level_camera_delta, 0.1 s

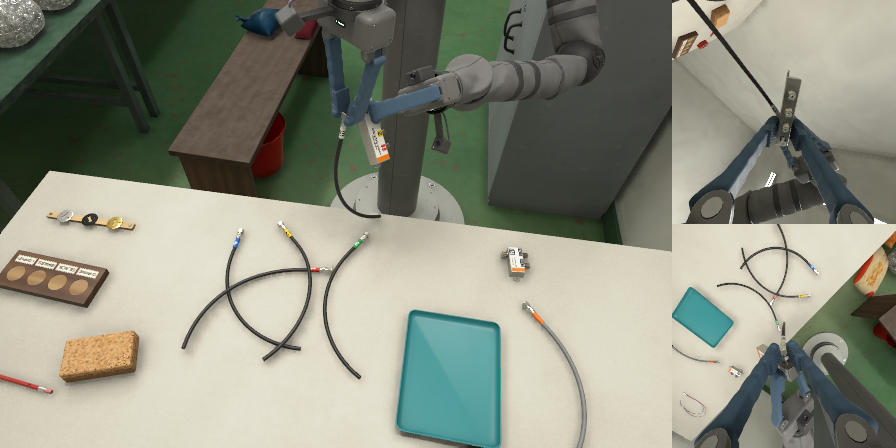R 2 456 572, -8 100 -6, -65 0 76, 10. L 35 478 594, -74 -25 -63, 62 -63 -47, 16. Camera 753, -3 78 62, 100 4 0

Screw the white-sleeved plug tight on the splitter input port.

R500499500500500500497 L503495499442481451484
